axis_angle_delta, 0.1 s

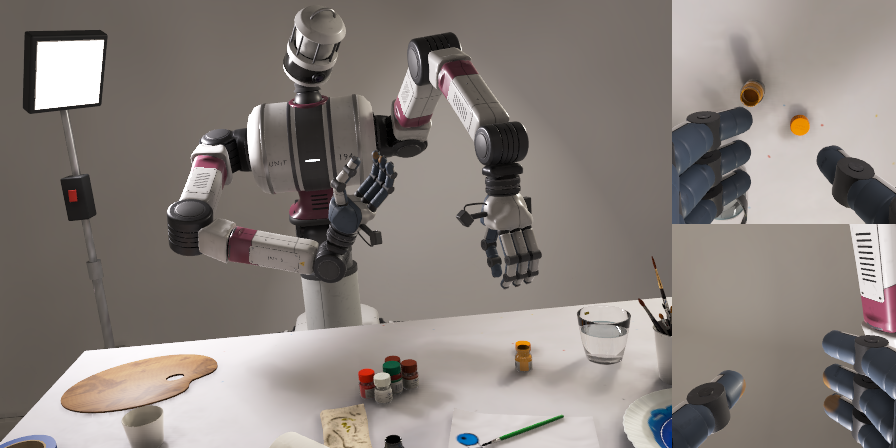R 559 125 377, 28 40 87, -63 77 -14, 50, tips 0 -34 145, 23 33 147, 0 33 147, -23 33 146. L 670 351 172, 1 0 -100, -94 -35 -1, 42, tips 0 30 145, 23 -29 147, 0 -29 147, -23 -29 147. Camera 1786 92 550, -97 -3 -22, -1 99 -10

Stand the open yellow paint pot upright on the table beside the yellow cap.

right position: 0.0 0.0 0.0; rotation: -0.83 0.56 -0.04 0.1; gripper: 5.1; thumb: 0.0 0.0 0.0; index: 0.0 0.0 0.0; middle: 0.0 0.1 0.0; ring: 0.0 0.0 0.0
left position: -0.1 0.0 0.2; rotation: -0.47 0.88 0.01 0.3; thumb: 0.0 0.1 0.0; index: 0.0 0.0 0.0; middle: 0.0 0.0 0.0; ring: 0.0 0.0 0.0
